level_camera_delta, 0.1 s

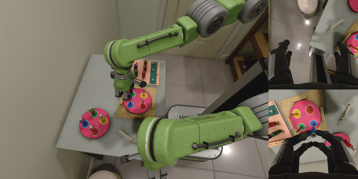R -41 566 317, 1 100 2, -35 2 -94, 10, tips 18 -13 145, 18 14 146, -18 5 143, -18 -6 143. L 49 532 56, 0 100 0, -26 0 96, 126, tips 18 74 147, 18 -74 147, -18 -74 147, -18 74 147. Base. Camera 696, -1 86 51, 100 1 0

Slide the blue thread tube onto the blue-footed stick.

R501520500500500500490t500511495i500485494m500492496r500508496 L500500500500500500500 B500500500
